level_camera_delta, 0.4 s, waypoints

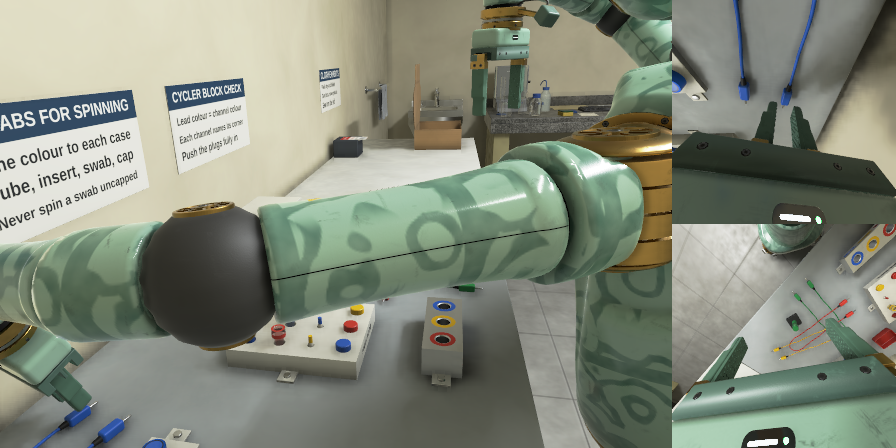R 275 83 845, 0 100 0, -72 0 -69, 110. L -331 354 468, 11 91 40, -88 -10 47, 21. Base. Camera 397, -2 32 95, 100 5 0

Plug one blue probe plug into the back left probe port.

R500500500 L498520501500499500500 B500500500
